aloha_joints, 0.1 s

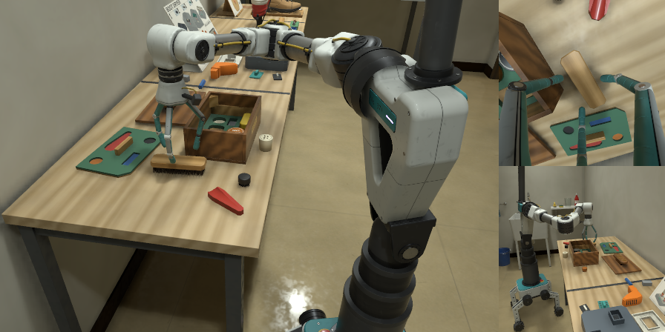R joints 70 73 -56 129 88 -101 35, 481 -349 63, 0 0 -100, 95 30 0, 86, tips 0 -49 200, 43 25 200, -42 25 199. Torso joints 252. Base. Camera 399 601 633, -10 -83 -55, -99 11 2
[1.225, 1.279, -0.983, 2.243, 1.540, -1.759, 0.618, 0.49, 0.000, -0.049, 0.200, 0.043, 0.025, 0.200, -0.042, 0.025, 0.199, 0.252, 0.000, 0.000, 0.000]

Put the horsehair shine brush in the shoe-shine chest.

[1.192, 1.283, -1.000, 2.245, 1.505, -1.723, 0.609, 0.49, 0.000, -0.050, 0.200, 0.043, 0.025, 0.200, -0.043, 0.025, 0.199, 0.252, 0.000, 0.000, 0.000]
